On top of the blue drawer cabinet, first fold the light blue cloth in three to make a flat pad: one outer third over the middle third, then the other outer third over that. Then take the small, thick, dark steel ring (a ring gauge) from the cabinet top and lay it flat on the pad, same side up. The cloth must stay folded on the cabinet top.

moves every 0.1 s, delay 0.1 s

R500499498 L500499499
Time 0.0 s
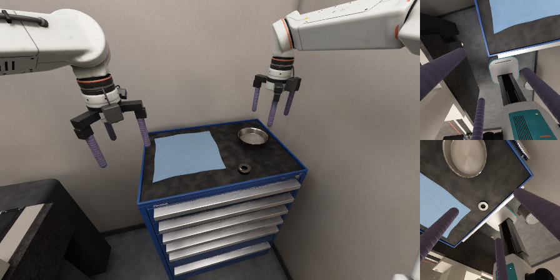C536 R553572386500600500597500523116e581501291 L439573341500600500597500523116e392507254

R495501498500499499500 L496497497
R488504497500496498493 L489494496
R478508495499493497500 L478488493
R467512493499490496487 L467483491
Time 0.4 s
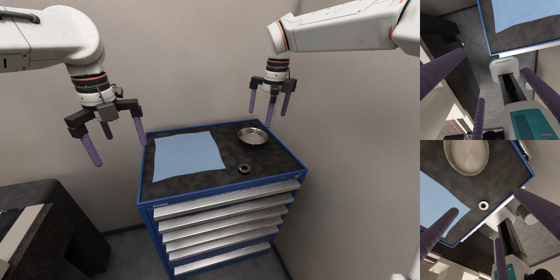C536 R549573385502600500596498527116e579501291 L436571340500600500597500523116e391507252

R457516491499488494500 L458479489e483505484
R450520490498485493493 L451476487e481507482
R445522490498484492500 L453476487e485506483
R444523491498483492494 L460478489e490504487
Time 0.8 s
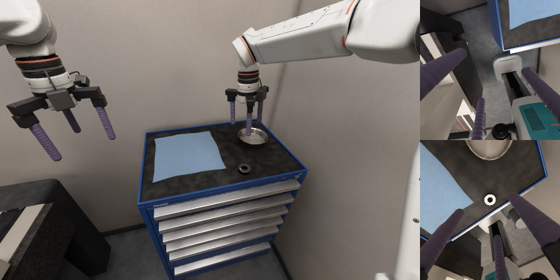C536 R530582382512599498588490546096e568501296 L417562335501600500597499523116e384509244

R446522491498483493500 L471483491e494502492
R447523491498483493493 L482489494
R447523491498483493500 L491494496
R446522491498483493494
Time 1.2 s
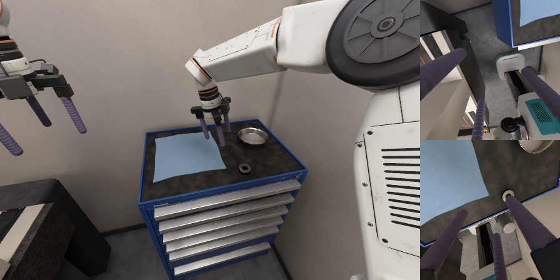C536 R505592379525597499571482568083e549504301 L406556332501600500597499523116e380510239

R446522491498483493500
R446523491498484493493
R446523491498484493500
R447522491498483493495
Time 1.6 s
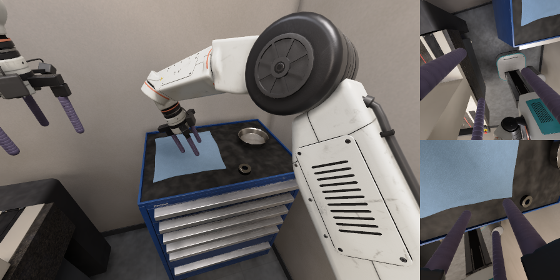C536 R481603375536593503549478584070e528513305 L405556332500600500597500523116e380510238

R450521492498484494500e461538511 L502498499
R455519493499486495500e471541516
R463519495499490496500e476541514
R472519495500494498500e480536512
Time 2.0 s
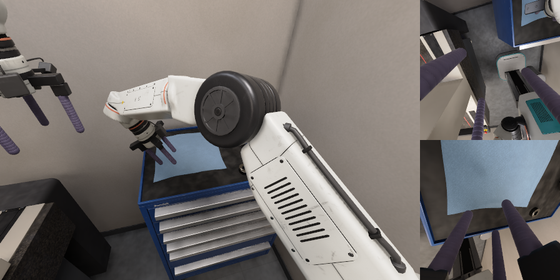C536 R459612372543590509526477594065e511528309 L405555332500600500597500523116e381510239

R480517496e487530510
R487512497e491524509
R494507498e494516506
R499502499
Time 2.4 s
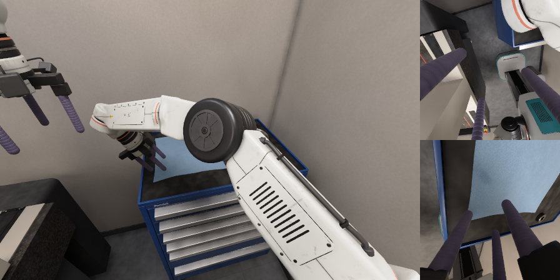C536 R450619371544589511523477595065e505541314 L405555332500600500597500523116e381510238

hold
hold
hold
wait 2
R503498498 L503498499
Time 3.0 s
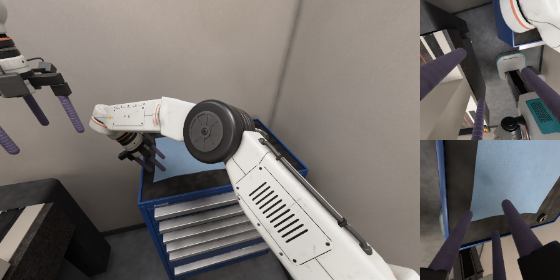C536 R450619371544589511523477595065e505541314 L405555332500600500597500523116e381510238

hold
hold
hold
hold
R502506500499500500500e498511505
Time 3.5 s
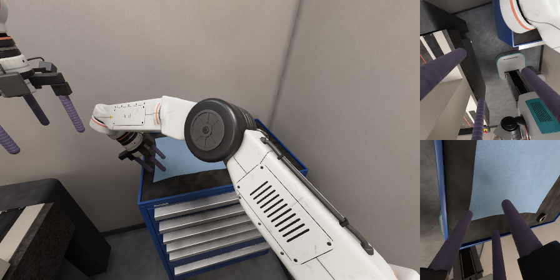C536 R450619371544589511523477595065e505541314 L406555332500600500597500523116e381510239

R503512501e499516509
R503514501e498515508
R502513500500501500500e497514505 L502499499
R501511499
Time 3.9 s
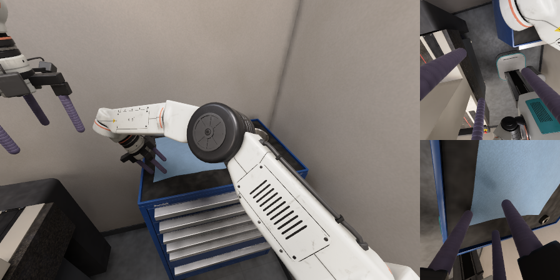C536 R450623371544589510523478595065e506544316 L406555332500600500597500523116e381509238

R501509499501500500490
R500505501
R500506502499499500490
R499506503
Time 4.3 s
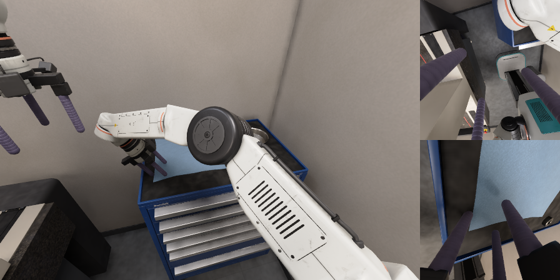C536 R450626372544589510524477594064e505547317 L406555332500600500597500523116e381510239

R499505503500500499490
R499506503500500499490
R500505503499500500490
R500506503499500500490
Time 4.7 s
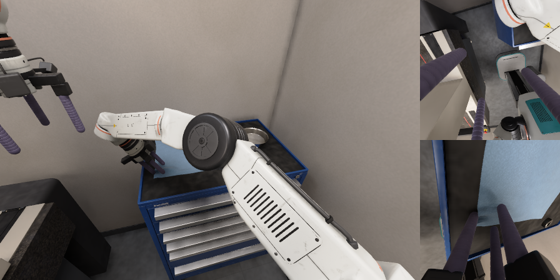C536 R449627374545589510524477594043e503549317 L406555333500600500597500523116e381510239

R500505503500500500490
R500506503500500500490
R501505503499500500490
R501505503499500500490
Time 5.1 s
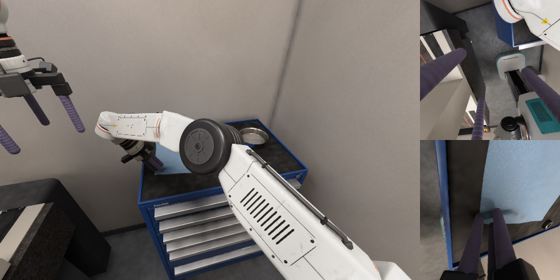C536 R448627376544589510524477594021e501552317 L406555332500600500597500523116e381510239

R501505503500500500494
R502505501500499500495
R502505499500499500495
R502505499500500500495
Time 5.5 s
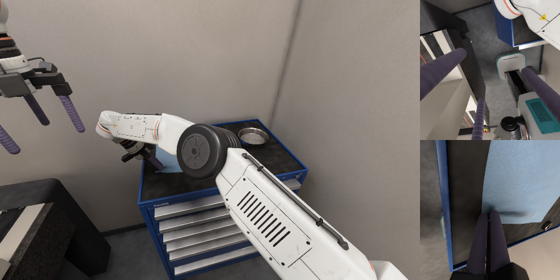C536 R447628377544589510524478594009e500554316 L406555332500600500597500523116e381510239

R502505499499500500495
hold
R503504499
R504499501
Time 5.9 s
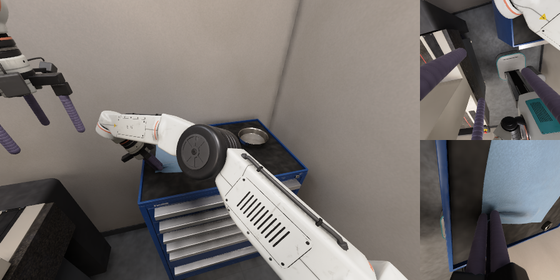C536 R447628378544589510524478595009e500554316 L406555333500600500597500523116e381510239

R507493503499500502500
R510485505499500505500
R511480506500499507500
R513481507500497511500e532473510
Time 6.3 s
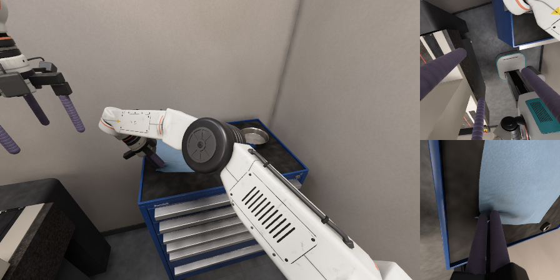C536 R449625379541591509524479595009e504550317 L406555332500600500597500523116e382509238

R515486508500495515500e541469512
R512489508500496514500e538477509
R509493506500497510500
R504496502500498506500
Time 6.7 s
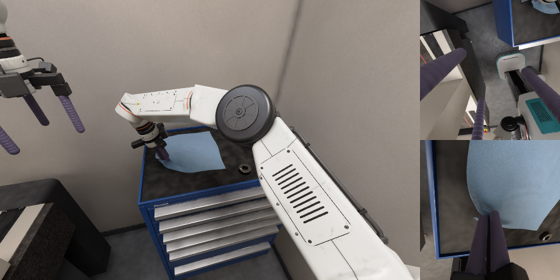C536 R454619383523597512522483596009e520538322 L406555332500600500597500523116e381510238

R502498500500499502490
R501499499500500500500
hold
R502499499
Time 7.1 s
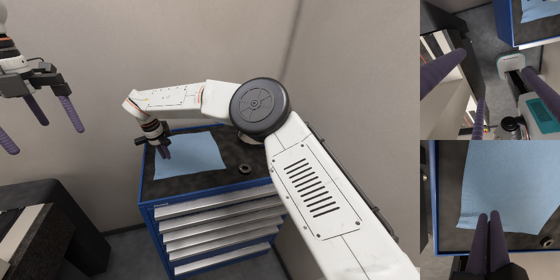C536 R455618383518598512521484596009e525536323 L405555332500600500597500523116e381510238

hold
hold
hold
hold
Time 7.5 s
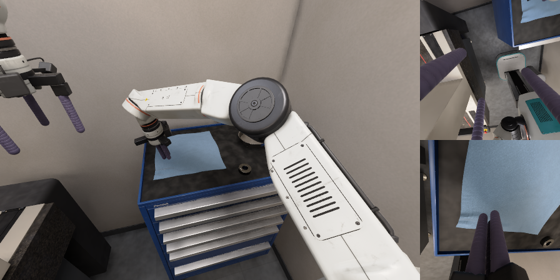C536 R455618383518598512521484596009e525536323 L406555332500600500597500523116e381510238

hold
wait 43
R498501494500501498540
R495504489499503495540
R492506485499504492540
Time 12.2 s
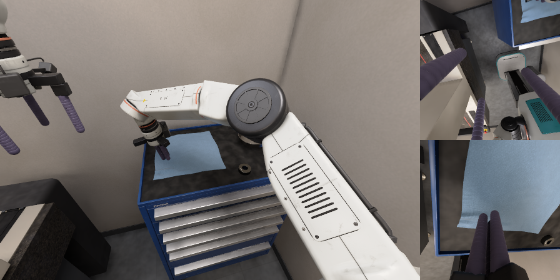C536 R454619382520597511522484596014e523536322 L406555332500600500597500523116e381510238

R489508482499505491539
R491509484499504492500
R495509490499502495500
R500510495
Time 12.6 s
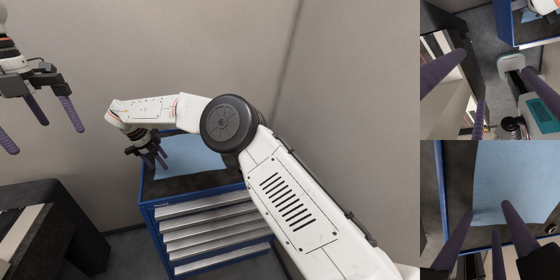C536 R450623376533594508526483595064e512541319 L406555332500600500597500523116e381510238

R502511498
R502511499
R501509498500500500500
R501505498
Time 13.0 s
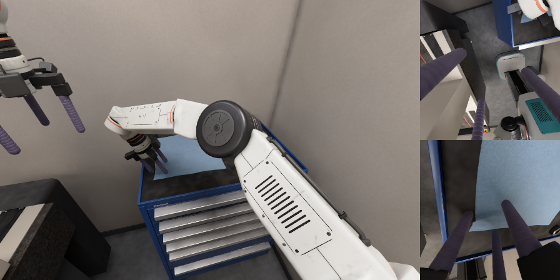C536 R449627375533594507527483595064e509544319 L406555332500600500597500523116e381510238

hold
hold
hold
R500505500500500500490
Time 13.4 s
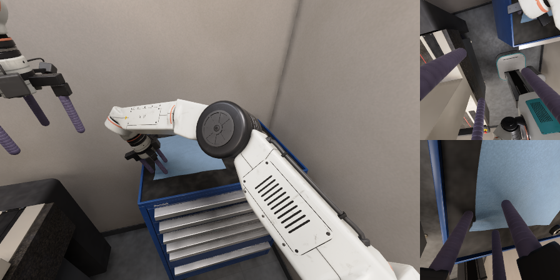C536 R449627376533594507527483595063e509545320 L406555332500600500597500523116e381510239

R498505502500500500490
R498505503500500499490
R499505504
R499505504500500500490
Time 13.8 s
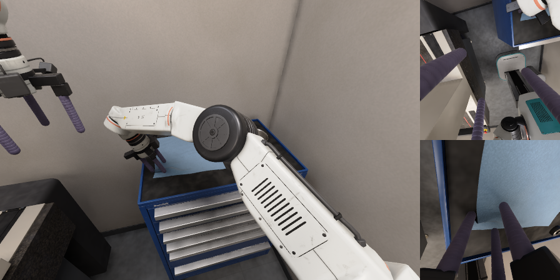C536 R448627377534594507527483595053e508546319 L406555332500600500597500523116e381510239

R500505503500500500490
R500505503500500500490
R500505504500499499490
R500505504500499499490
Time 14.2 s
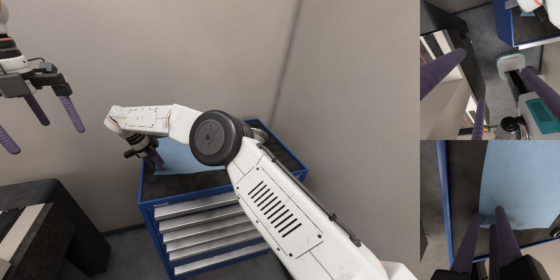C536 R447628379533594507527483595032e506549319 L406555332500600500597500523116e381510239

R500505504500500500490
R501505503500500500490
R501505504500500500490
R502504502500500500494
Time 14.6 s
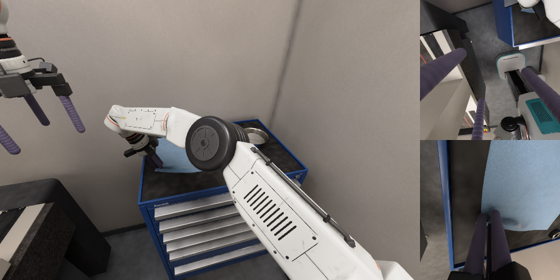C536 R446628381533594507527483595012e504552319 L406555332500600500597500523116e381510239

R502504500500500500494
R503504499500500500495
R503504499500500500495
hold
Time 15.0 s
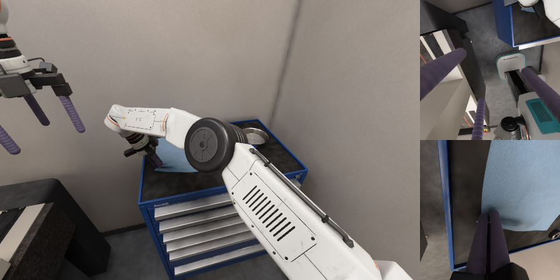C536 R446628381533594507527483595009e504552319 L406555332500600500597500523116e381510239

R503503500
R505498501
R507492503499500502500
R509485505499500504500
R510480506500499506500
R513481508500497511500
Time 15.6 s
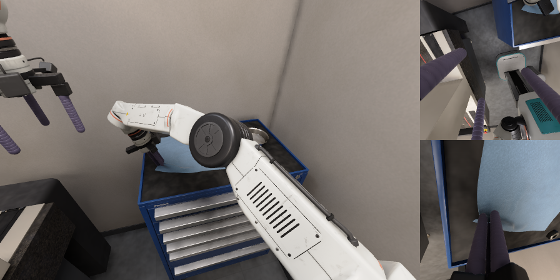C536 R448625382531595506527485595009e507549319 L406555332500600500597500523116e381509238

R515484509500495515500
R513489508500495513500
R508493505501497509500
R503496501
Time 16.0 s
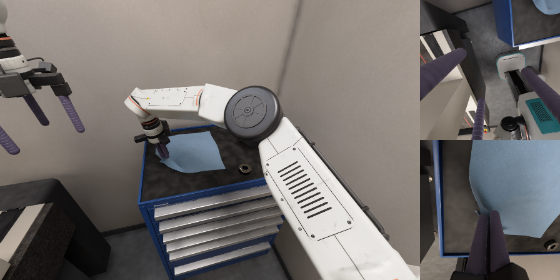C536 R453619386513599508524489597009e524540325 L406555332500600500597500523116e381510238

R501498499500499501500
hold
hold
hold
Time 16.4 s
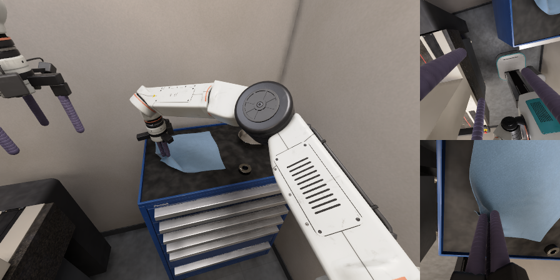C536 R454618387509599509522489597009e528539325 L405555332500600500597500523116e381510238

R506497508500498509500
R511495515499496518500e542501513
R524492518499498521500e556495510
R535490517500501521500e561490504
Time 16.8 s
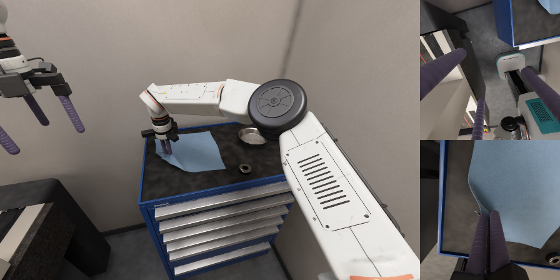C536 R456617390497600509521492598009e538538328 L406555332500600500597500523116e381510238

R539492510500504520500e562488497
R538498496500506517500e557486490
R537502487500507515500e553484485
R534505485501507515500e550488484
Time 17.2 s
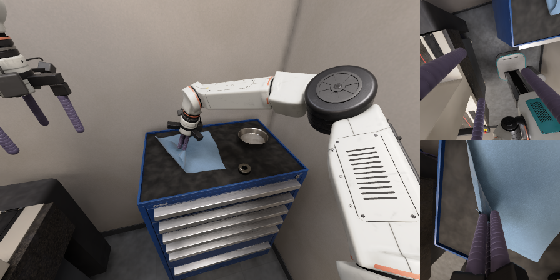C536 R470615394468594510527499596009e565531326 L405555332500600500597500523116e380510238

R526512485500507517500e551504489
R517518485499506519500
R508516490499503520500
R502510495500500518515
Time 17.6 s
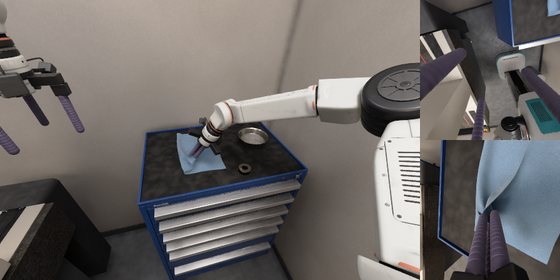C536 R482620388447583515537507593009e588532320 L405555332500600500597500523116e380510239

R499504498500499511500
R499500498
hold
R499498498500500500515
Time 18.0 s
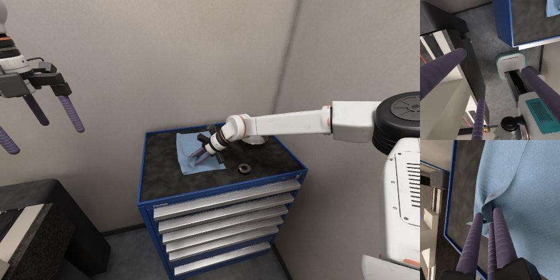C536 R482623387433573515535513593024e598542321 L405555332500600500597500523116e380510238

R503498496
R508497493500500500505
R514493492500500498500
R519489493500500496506
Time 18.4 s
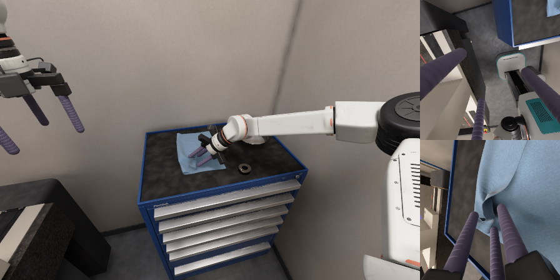C536 R484622385433573515535513593043e600542319 L405555332500600500597500523116e380510238

R520488495503495494500
R518489496505487492504
R516492499507479490500
R513493501509474490505
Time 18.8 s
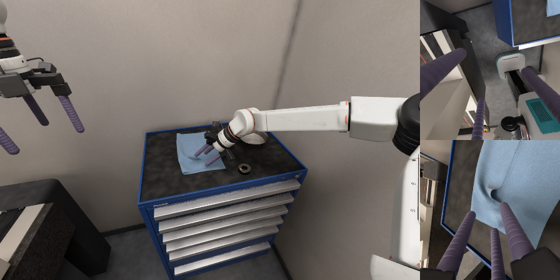C536 R492618383438578512527506596053e604539316 L405555332500600500597500523116e380510239

R511494501509471490500
R511494500509470490505
R512493500510470490500
R513494501510470490500
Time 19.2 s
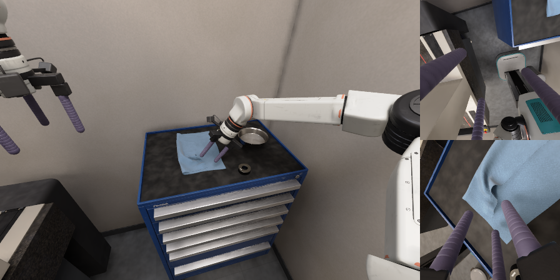C536 R497616384448586499485492599063e600539318 L405555332500600500597500523116e380510238

R513501502509472491500
R513510502508475492500
R512513502507481494500
R509510502505488496500
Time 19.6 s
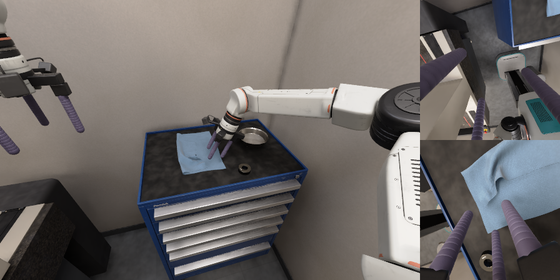C536 R503617385464593492441484579063e594538321 L405555332500600500597500523116e380510238

R505505501503493497500
hold
R500499498500500500500
hold
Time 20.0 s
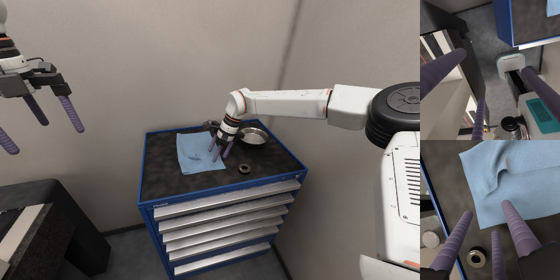C536 R505619386467594492434483573063e593538321 L405555332500600500597500523116e380510238

hold
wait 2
R499499499
hold
hold
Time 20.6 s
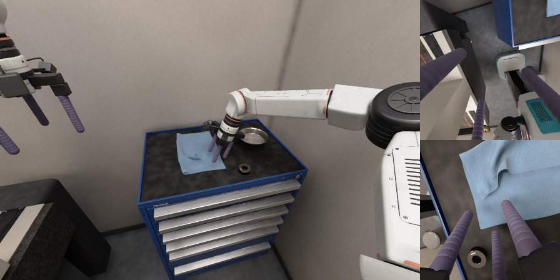C536 R505619386467594492434483573063e593538321 L405555332500600500597500523116e380510238

hold
R493498501500498501500
R484496503499496502504
R473495505499494503500
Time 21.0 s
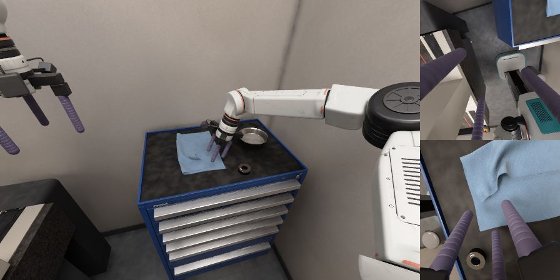C536 R502619386466594491433483572063e592539322 L405555332500600500597500523116e380510238

R465494508499493503508
R461494509499492504500
R461494509499491505500
R467496507499492504500
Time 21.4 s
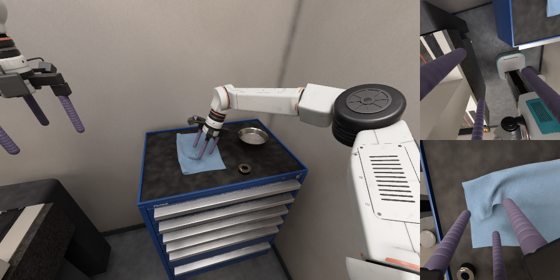C536 R487617390463592485426481564071e580541328 L405555332500600500597500523116e381510238

R476499505499495503500
R487505502500497502500
R497513500
R501516499
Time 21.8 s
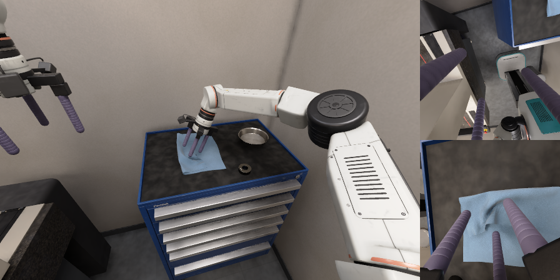C536 R478618392461590481422479558071e569546332 L405555332500600500597500523116e381510238

R502516499
R501514500
R501512499500501500507
R500506497
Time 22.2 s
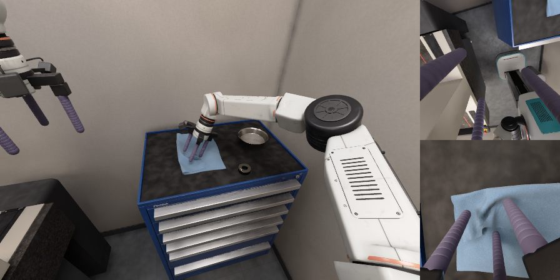C536 R478625393461590481422479559071e570549333 L405555332500600500597500523116e380510238

R501500496500500500515
R501501495
R501501495499501500510
R500501494
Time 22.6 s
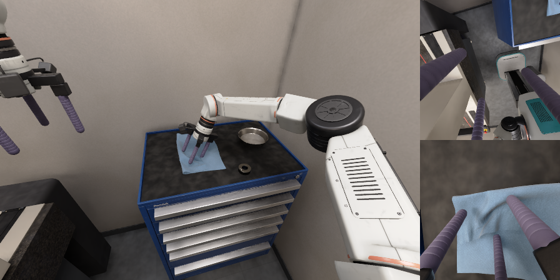C536 R478626392461590481422478559091e570549334 L405555332500600500597500523116e380510238

R501501493500501500510
R501501493
R501501493499501500509
R500501493
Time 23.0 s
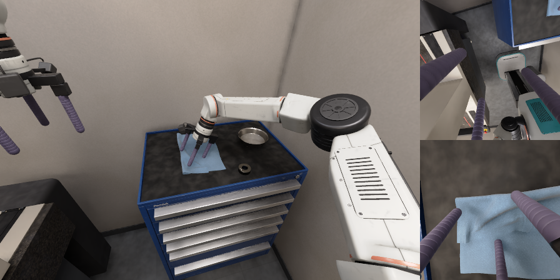C536 R478625390460590482423478560110e572548333 L405555332500600500597500523116e380510238

R500501494
hold
R501500497
R501494498
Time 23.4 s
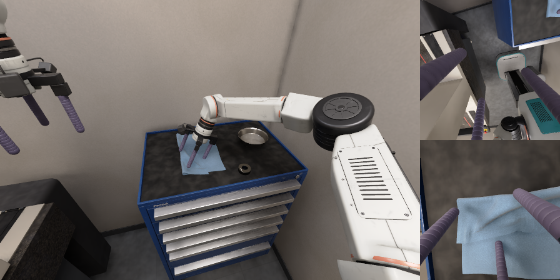C536 R478625388460590482423478561114e573547332 L405555332500600500597500523116e380510238

R501486498
R501478498
R503476498501501500486
R515483498501503499500
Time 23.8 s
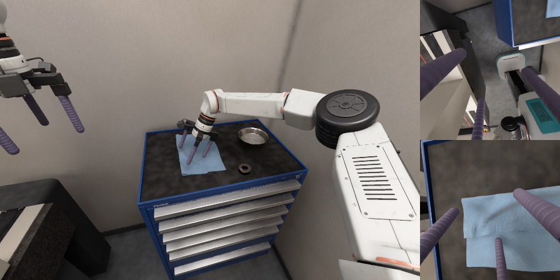C536 R478619387460590482424478561115e573545331 L405555332500600500597500523116e380510238

R529494498501505497473
R538502498501507496500
R541506498501508496485
R539506498501507496500
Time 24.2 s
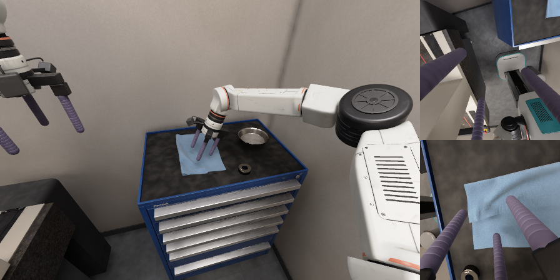C536 R491617387463592487428480567079e582541327 L405555332500600500597500523116e380510238

R535504498501506496494
R526503498501505497500
R517502498501503498500
Re500497498
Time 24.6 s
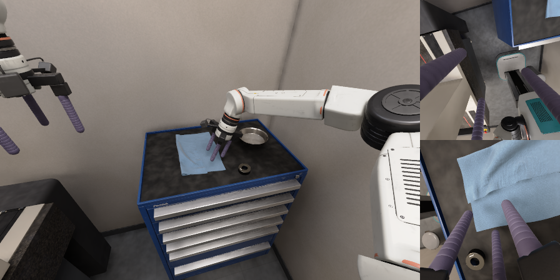C536 R504619386466594492434482573064e593540323 L405555332500600500597500523116e380510238

R502499499
hold
hold
R501506496
